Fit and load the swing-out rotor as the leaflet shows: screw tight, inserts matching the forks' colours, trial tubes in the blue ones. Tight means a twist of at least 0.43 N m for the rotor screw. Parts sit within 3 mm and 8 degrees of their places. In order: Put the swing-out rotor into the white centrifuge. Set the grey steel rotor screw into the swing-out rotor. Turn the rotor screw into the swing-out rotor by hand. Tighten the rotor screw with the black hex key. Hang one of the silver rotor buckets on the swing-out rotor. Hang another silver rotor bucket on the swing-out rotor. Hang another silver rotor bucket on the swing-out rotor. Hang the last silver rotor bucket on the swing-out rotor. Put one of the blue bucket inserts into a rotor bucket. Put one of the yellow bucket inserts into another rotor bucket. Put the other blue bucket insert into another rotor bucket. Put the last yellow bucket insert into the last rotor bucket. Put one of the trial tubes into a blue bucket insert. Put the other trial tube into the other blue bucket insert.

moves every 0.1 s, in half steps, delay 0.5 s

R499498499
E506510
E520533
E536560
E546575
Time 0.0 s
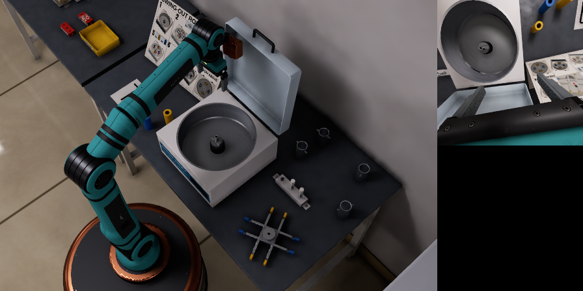C559 R471853524500600500429500570110

E541567
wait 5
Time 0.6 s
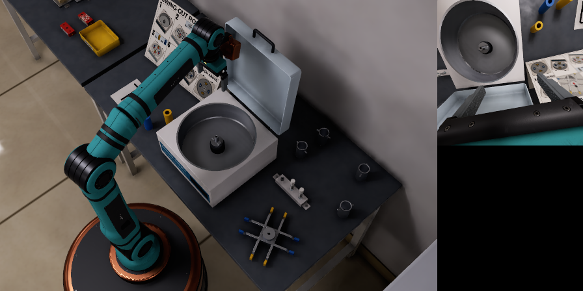C559 R471853524500600500429500570110

hold
hold
R506506477500498500460
R516516453500496500460
R530528417500494500464
R541538393500492500500
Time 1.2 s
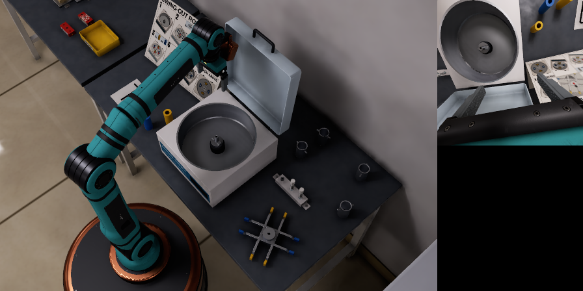C559 R471853524500600500429500570110

R548546374500490500500
R552552365500488500500
R554554360499488499500
R555556359499488498500
R555556360499488498500
R553556359499488498500
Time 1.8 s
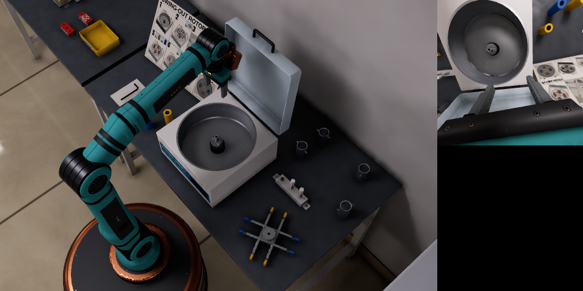C559 R475857513500600500427500568068

R553556360499488498500
R554558359499488498500
R555558361499488498500
R553560360499488498500
R553562360497488499500
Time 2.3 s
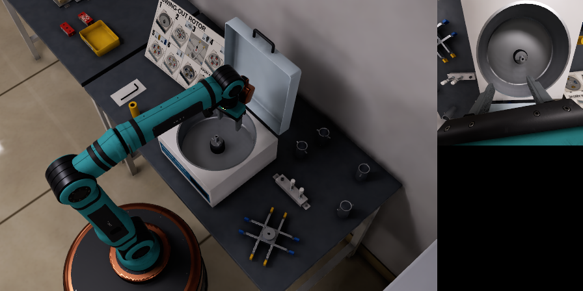C559 R487868485499600501421499562068

R553562361497488499500
R553566363497488499500
R553568363499490498500
R552572366499490498500
R550574369497488499500
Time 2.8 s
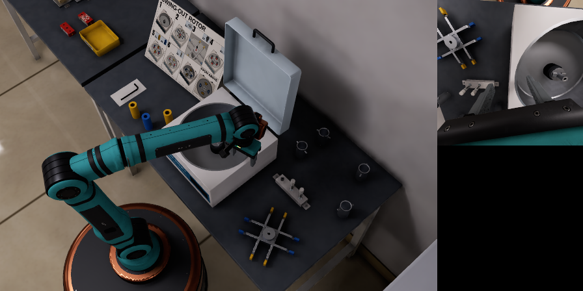C559 R498881456499600501416499555068

R546578379497488499500
R540578391497490499500
R531572418497492499500
R520558444
R510536473
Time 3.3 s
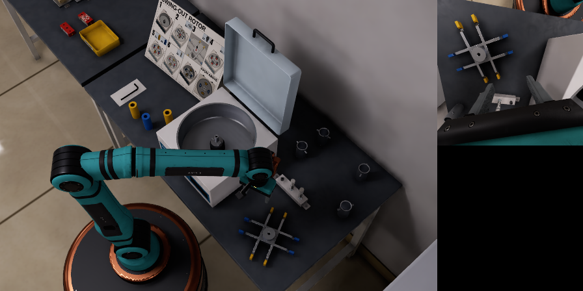C559 R509895428500600501412499548068

R501516488499498498500
hold
hold
hold
hold
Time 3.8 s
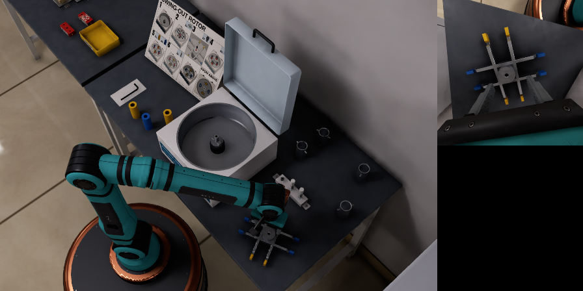C559 R518911407499600501409499542068

hold
hold
R498496501
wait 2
R497514499
R497530499
R497542499
R497540499
R498526501
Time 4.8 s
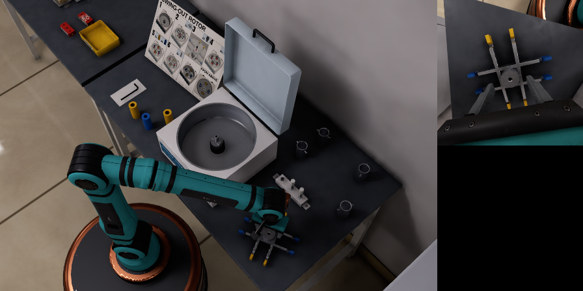C559 R518913406500600500409500541068

R496512500
hold
hold
R498498501
hold
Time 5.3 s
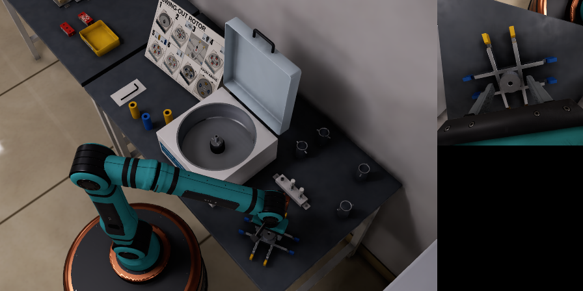C559 R518919406500600500409500541068

R498498501500502500460
R497496499500502500460
R497496499500500500460
R497496499500500500490
R498496501500500500490
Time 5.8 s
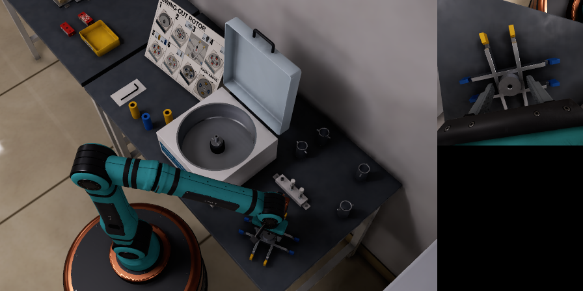C559 R518921406500600500409500541068

R498496501500500500490
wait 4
R498474501
R496446502
R493408508500502500500
R486378517500506500500
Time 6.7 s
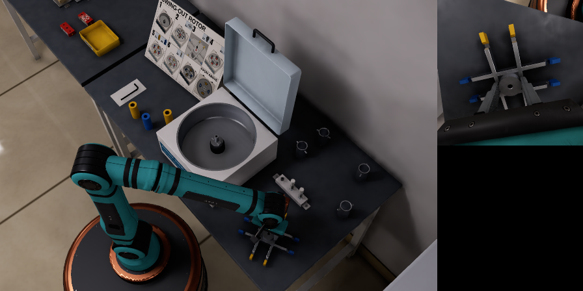C559 R518921406500600500409500541044

R474364536500508500500
R463362553500510500500
R447376574499512498500
R438392591500516500500
R431414601500516500500
R430434600500516500500
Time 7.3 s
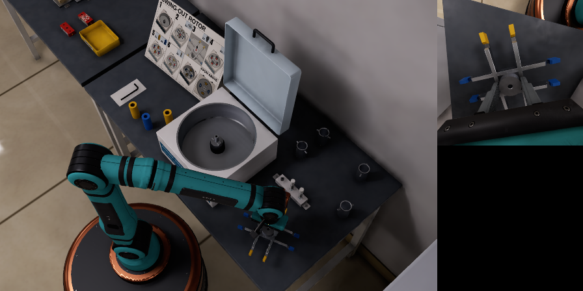C559 R517909407499600500409499542044

R440456584500514500500
R453470564502510499500
R473484539
hold
hold
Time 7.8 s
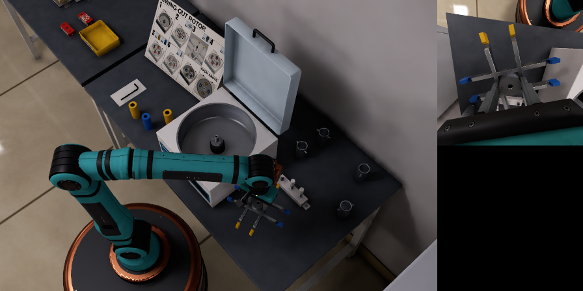C559 R507885422500600500414500551044

R497496499500502500500
hold
hold
hold
R486486519500502500500
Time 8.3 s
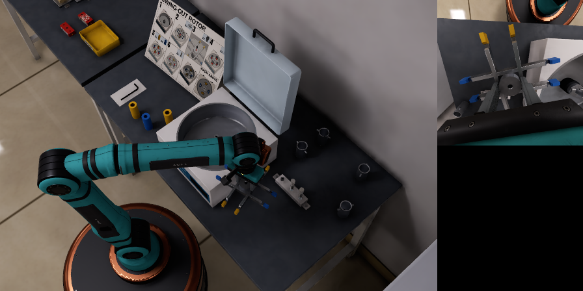C559 R499880435500600500417500556044

R471480539500506500500
R450478571500512500500
R433482596500514500500
R421490615500518500500
R416494626502518499500
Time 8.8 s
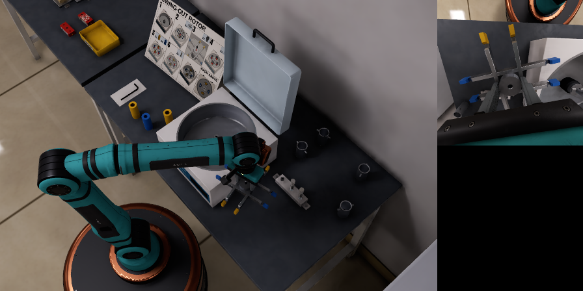C559 R499880435500600500418500557044

R410498630502520499500
R410500631503518500500
R414504625501518501500
R422504615501516501500
R437502592501514501500
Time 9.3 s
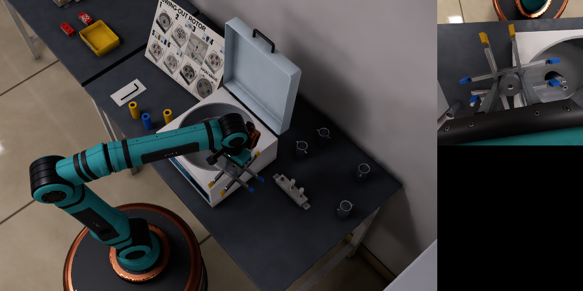C559 R487877452500600499423500564044

R451500570503510500500
R472498540
hold
R496496505500502500500
hold
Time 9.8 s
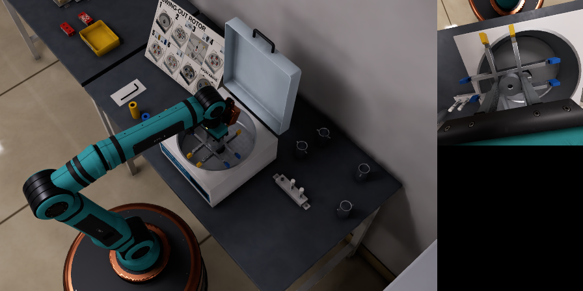C559 R470879478500600499432501574044

hold
hold
R511498509
R524504521
R535510530502500501500
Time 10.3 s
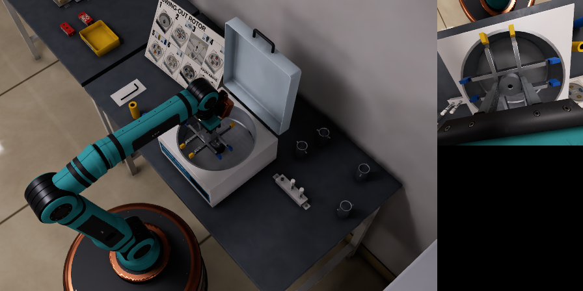C559 R465879485500600500435500576044

R537514531
R526518522
R514522512
R505516504
hold
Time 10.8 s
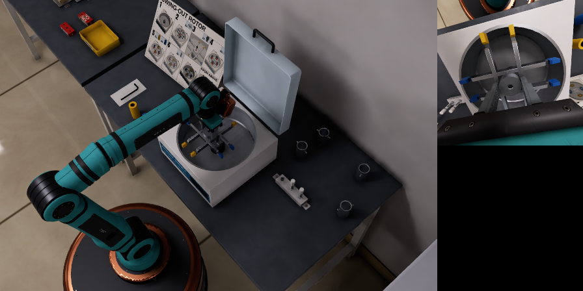C559 R468880487500600500435500576044

hold
hold
R498496499
hold
R500498497
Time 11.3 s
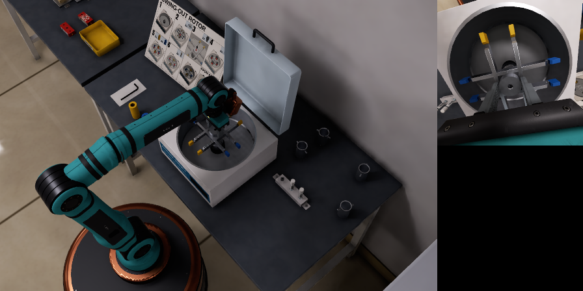C559 R472885491499600500435499576044

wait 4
R498498499
R498504499
R498508499
R498510499
R498510499
R497510497
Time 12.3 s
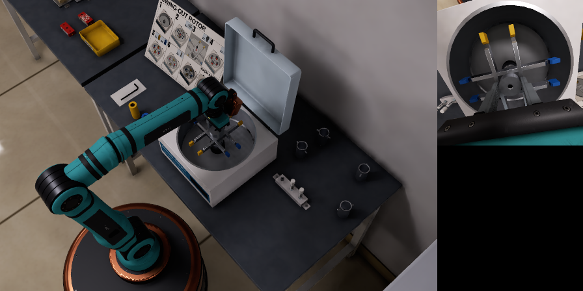C559 R472885491499600500435499576044

R497508497
R498508499
R498508499
R498510499
R498508499
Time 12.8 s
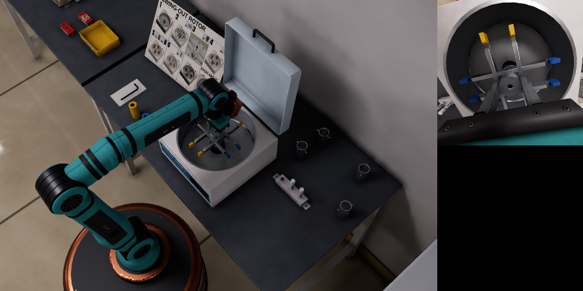C559 R472887491499600500435499576044

R498508499
R498508499
R498510499
R498510499
R498508499
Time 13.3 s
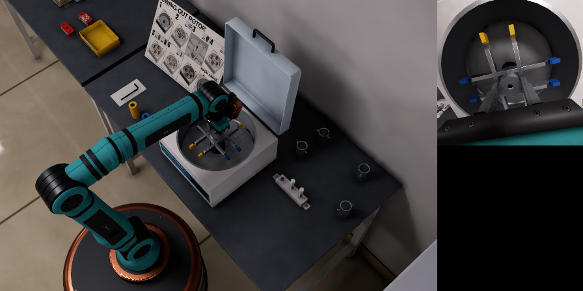C559 R472890491499600500435499576044

R498508499500502500500
R498508499
hold
hold
R498496499
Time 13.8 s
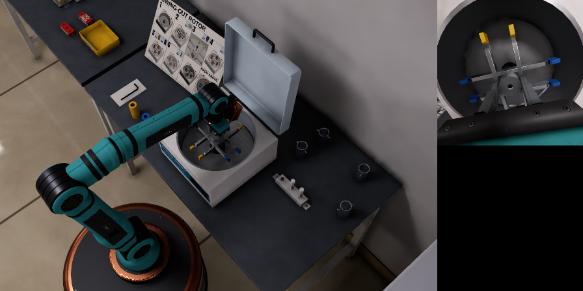C559 R472894491499600500435499576044

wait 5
R498498499500500500514
hold
hold
hold
R500488497
R501468496
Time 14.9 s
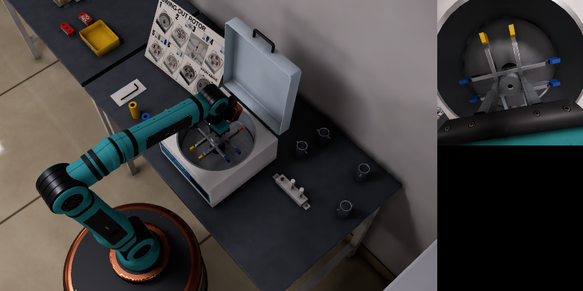C559 R472895491499600500436499577044

R517450483
R543444458500498500500
R573452431
R594466412500498500500
R605478400500498500500
R612490396498496499500
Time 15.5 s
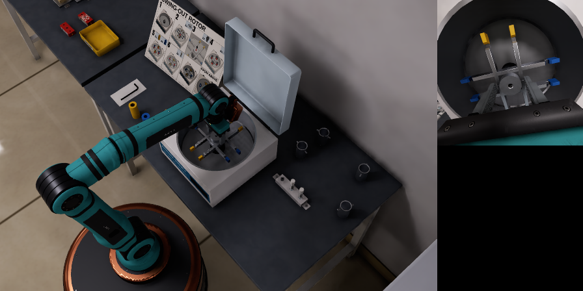C559 R472893491499600500436499577058

R615500399498494499474
R621512406498492499500
R624530422498490499500
R627552442497488497500
R622570465497484497500
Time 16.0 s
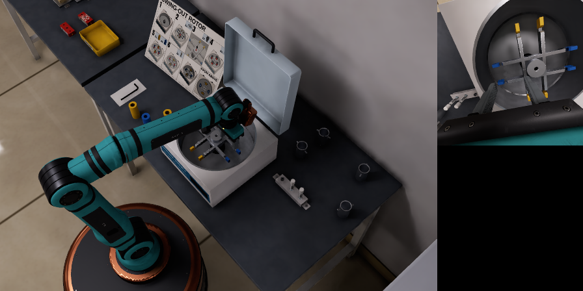C559 R487884478499600501435499576058

R609582490497482497500
R586580507499482499500
R563568514499486499500
R540546515
R519524510500494497500
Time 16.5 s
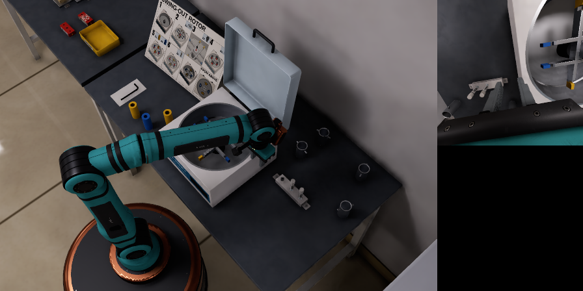C559 R512888460499600501431499572032

hold
hold
R497498500500500500500
hold
hold
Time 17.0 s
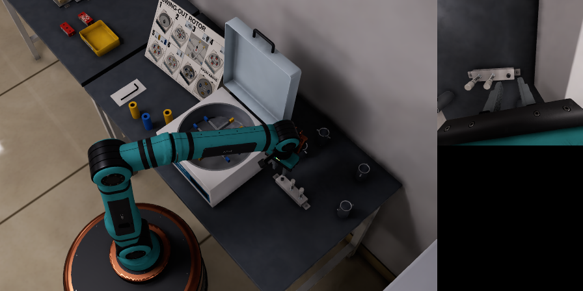C559 R530903460499600500423500564032

hold
hold
hold
R497496503
hold
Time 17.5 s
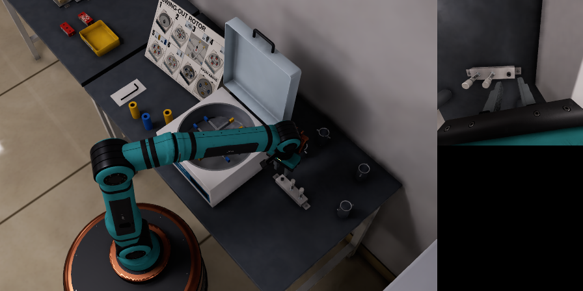C559 R531904460500600500423500563032

hold
R497496500
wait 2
R500518500500496500500
R504542499500492500500
R507566499500488500500
R507574499500486500500
R504570499
R502560499
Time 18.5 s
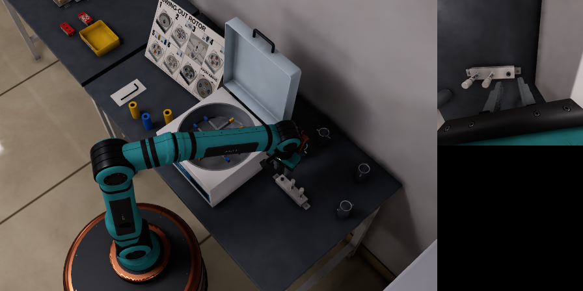C559 R531904460500600500423500563032

R499540498
hold
hold
hold
hold
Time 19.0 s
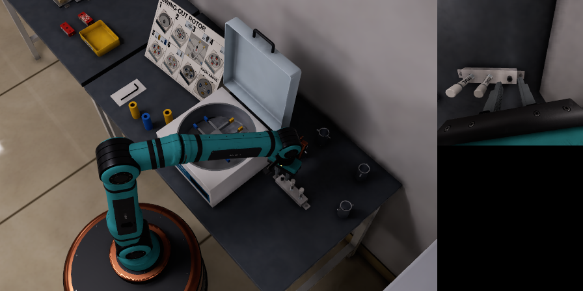C559 R533916460500600500418500558032

R498496501502498499468
hold
hold
R497498499
hold
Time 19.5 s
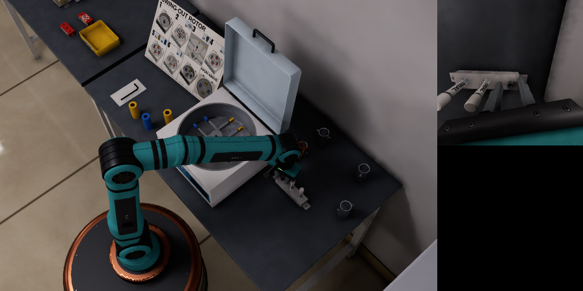C559 R533922460500600500418500557032

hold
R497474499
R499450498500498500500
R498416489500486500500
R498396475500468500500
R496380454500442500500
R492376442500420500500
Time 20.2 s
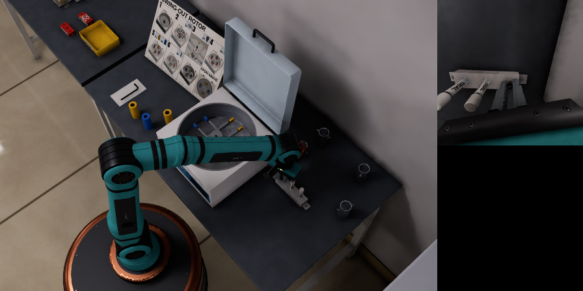C559 R533922460500600500417500556012

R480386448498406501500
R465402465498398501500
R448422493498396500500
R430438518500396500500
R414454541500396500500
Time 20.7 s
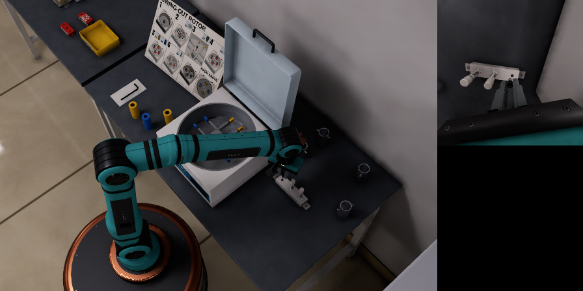C559 R533906457500600501410500543012

R404464558500396500500
R395472571500394500500
R389478580500394500500
R384482589501396501500
R380488593501396502500
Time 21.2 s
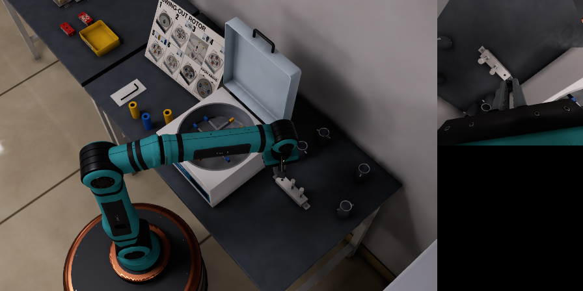C559 R526886451500600500404500472012

R379492595501396502500
R379496597501396502500
R383500592500402502500
R393506585500410502500
R417514566502428502500
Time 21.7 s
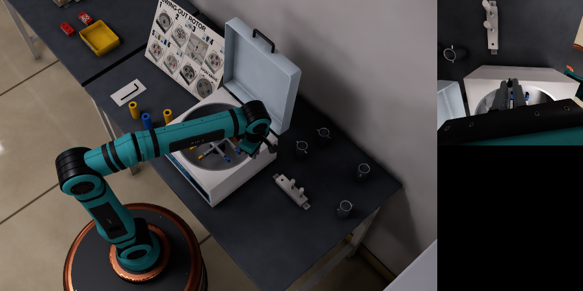C559 R504881465501600500450500413012

R441520549502448502500
R466516527502470501500
hold
hold
hold
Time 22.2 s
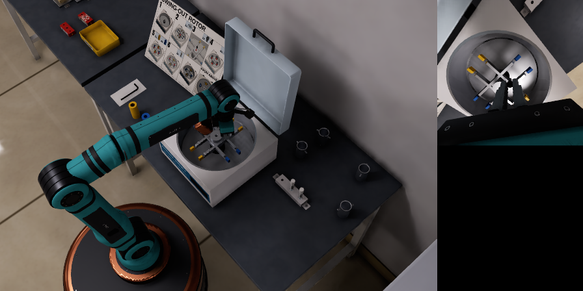C559 R480880485501600499521499402012

hold
hold
hold
hold
R501500498
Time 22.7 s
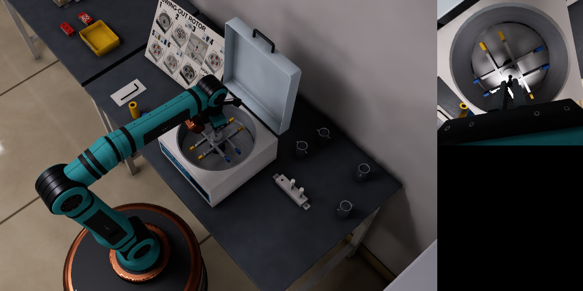C559 R472883491500600500544500410012

hold
hold
R498498499
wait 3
R498500499501500498500
R496502498
R496502498502500496500
R496504498
R496506498
R498508499501500498500
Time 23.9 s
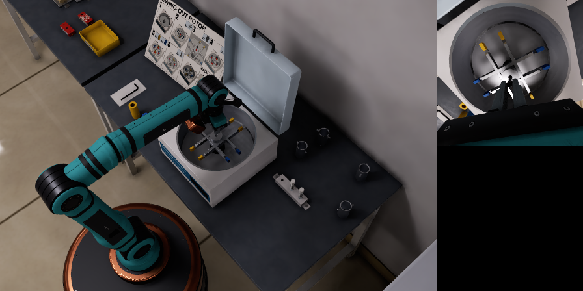C559 R473883491500600500543500410012

R499510497
R499510497
R499512497
R498512499
R498512499
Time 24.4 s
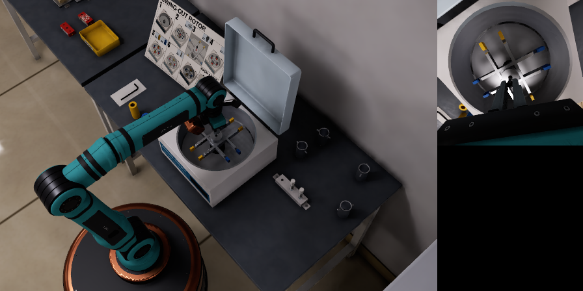C559 R472884491502600501543500410012

R498512499
R498510499
R498510499
R498498499
hold
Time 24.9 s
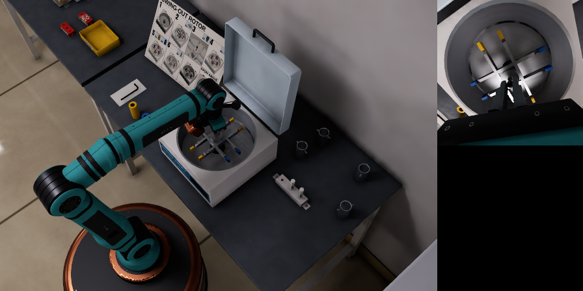C559 R472887491502600501543500410012

hold
hold
hold
hold
hold
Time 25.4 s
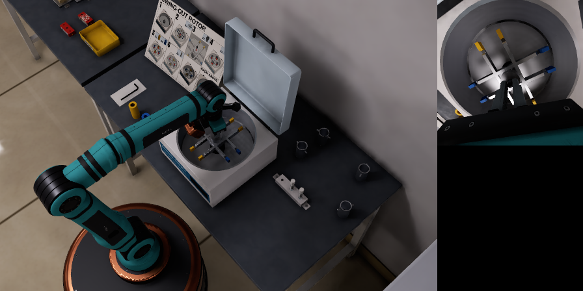C559 R472889491502600501543500410012

R499502497
R497506496
R497510496
R496510498
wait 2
R498498499
hold
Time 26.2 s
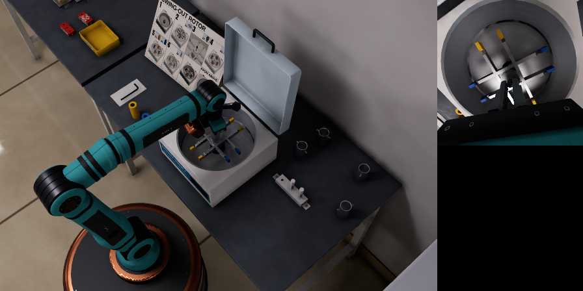C559 R472889491502600501543500410012

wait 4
R499498497500522500500
R499498497498548499500
R499498497497584501500
R499498497499610502500
R498498498500628500500
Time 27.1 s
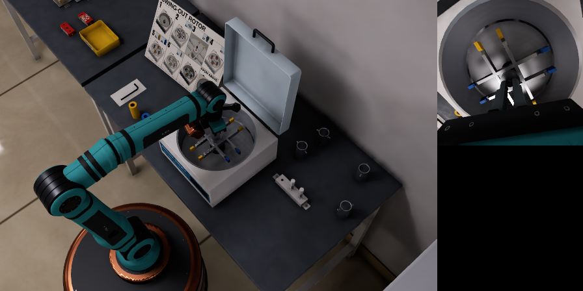C559 R472890491502600501543500410012

R498498496500636500500
R497498496500638500500
R498498494500638500500
R497498495500640500500
R497498494500640500500
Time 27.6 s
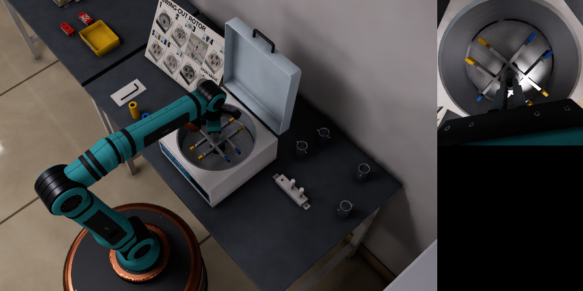C559 R472890491502600500496500400012

R496498495500640500500
R496498494500640500500
R497498495500640500500
R496498494498640500500
R495498495498638500500
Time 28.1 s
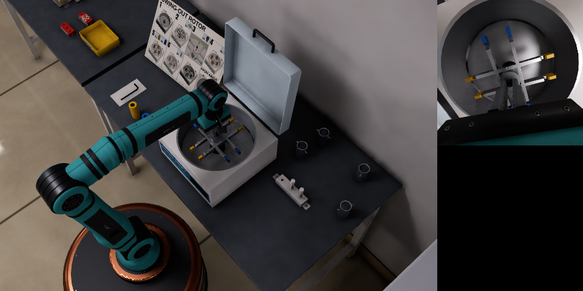C559 R472890492501600498414500449012

R496498495498638501500
R495498496500640500500
R496498496500640500500
R495498497498640499500
R495498496497640501500
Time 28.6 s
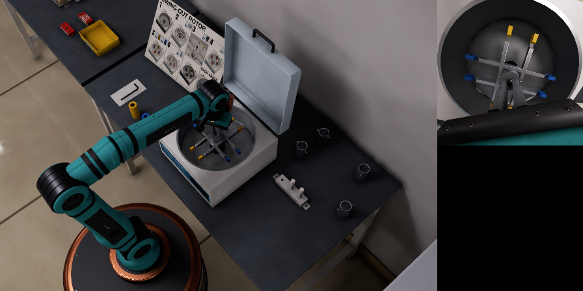C559 R473890492499600499412500547012

R494498497498640502500
R494498498500640500500
R495498497500640500500
R495498498498640501500
R496498498498638501500
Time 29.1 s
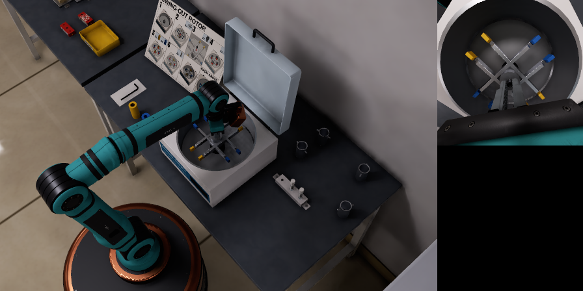C559 R473890491500600501493499600012

R496498499499638501500
R497498501500638500500
R498498499500636500500
R498498500500630500500
R498498500500610500500
